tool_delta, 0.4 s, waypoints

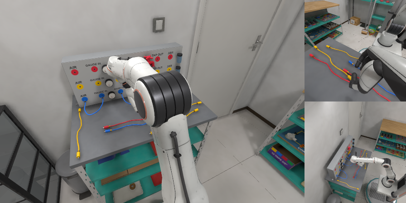R 3 522 601, 26 88 40, 57 19 -80, 11, tips 24 43 154, 25 90 157, 9 62 105, -14 57 94, -30 55 85. Base. Head -23 38. Camera 586, 0 62 78, 100 0 0

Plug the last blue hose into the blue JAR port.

R502542518479512523500t500500500i500500500m500500500r500500500l500500500 B500500500
